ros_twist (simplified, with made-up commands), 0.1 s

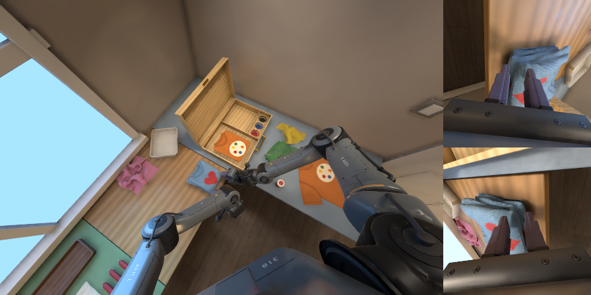R 386 -124 68, 45 43 -79, -65 -45 -61, 26. L 316 -26 70, 55 28 -79, 65 45 61, 26. Base. Head -25 67. Camera 213 -24 951, 36 -17 -92, -42 -91 0

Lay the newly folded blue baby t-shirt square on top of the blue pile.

right_twist: {linear: {x: -0.006, y: -0.011, z: 0.042}, angular: {x: 0.00, y: 0.00, z: 0.00}}
right_gripper: {position: 0.029}
left_twist: {linear: {x: -0.013, y: -0.012, z: 0.039}, angular: {x: 0.00, y: 0.00, z: 0.00}}
left_gripper: {position: 0.029}
cmd_vel: {linear: {x: 0.000, y: 0.000}, angular: {z: 0.00}}
head: {pan: 0.00, tilt: 0.00}
